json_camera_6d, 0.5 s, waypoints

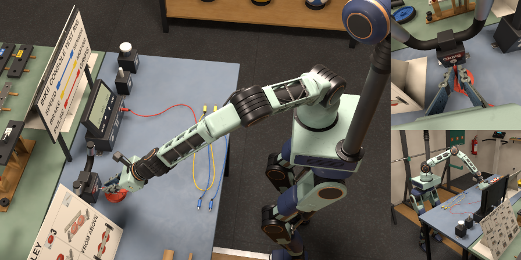R -292 193 1680, -64 34 69, 16 -82 55, 11. Base. Camera 1523, -4 -58 -81
{"arm": {"position": [-0.292, 0.193, 1.680], "rotation": [-0.754, -0.460, -0.469, 0.156, -0.819, 0.552], "gripper": 0.011}, "base": [0.000, 0.000, 0.000]}

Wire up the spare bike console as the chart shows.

{"arm": {"position": [-0.307, 0.192, 1.683], "rotation": [-0.754, -0.461, -0.468, 0.154, -0.817, 0.555], "gripper": 0.000}, "base": [0.000, 0.000, 0.000]}
